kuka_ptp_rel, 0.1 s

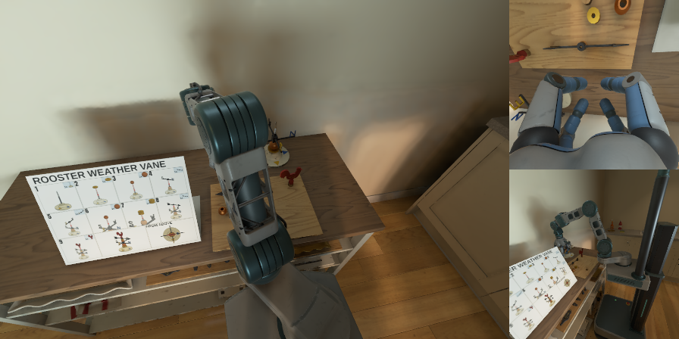R joints -33 19 15 104 21 56 -41, 585 111 146, 9 -18 -98, 79 61 -4, 39, tips 0 -29 157, 29 0 157, 0 29 158, -29 0 157. Torso joints 573. Base. Head -13 48. Camera 17 146 724, 65 -15 -75, -23 -97 0

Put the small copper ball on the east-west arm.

PTP_REL {A1 1.78, A2 -3.04, A3 -2.65, A4 5.16, A5 -3.11, A6 -1.95, A7 3.90}
